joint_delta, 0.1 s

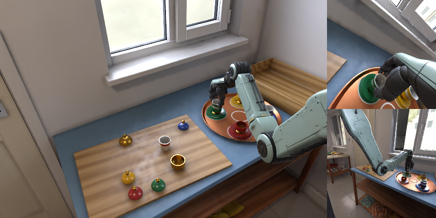R joints 24 22 92 4 -77 -5, 674 -223 838, 0 0 -100, 95 -31 0, 43, tips 19 25 148, 30 86 150, 8 86 150, -14 52 67. Torso joints 616. Base. Camera -27 502 1543, 69 -41 -60, -54 -84 -4

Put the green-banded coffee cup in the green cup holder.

R500500499500502500485t500505500i500498499m500497500r500500500 B500500500
